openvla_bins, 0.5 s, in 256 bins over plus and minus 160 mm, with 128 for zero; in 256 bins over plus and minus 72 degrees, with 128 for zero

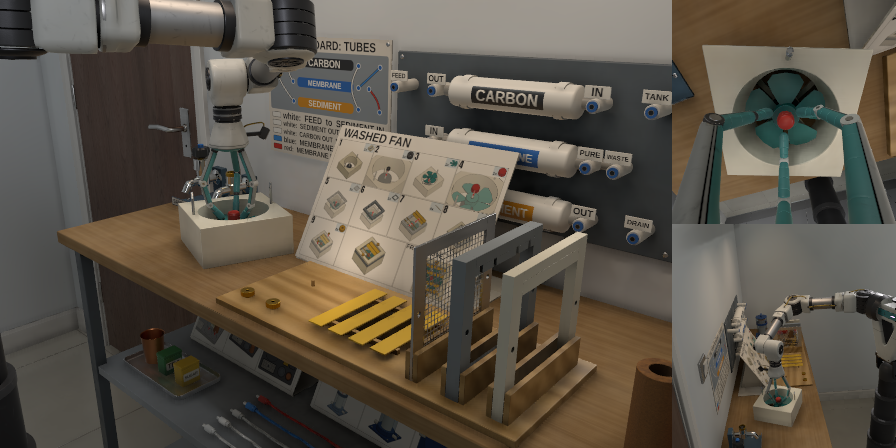R -226 -25 1430, 1 95 32, -5 32 -95, 41, tips 0 -26 200, 24 13 200, -23 13 199. Base. Camera 513, -1 -95 -32

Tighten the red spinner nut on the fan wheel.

128 128 128 128 119 125 60 128 128 128 128 128 128 128 128 128 128 128 128
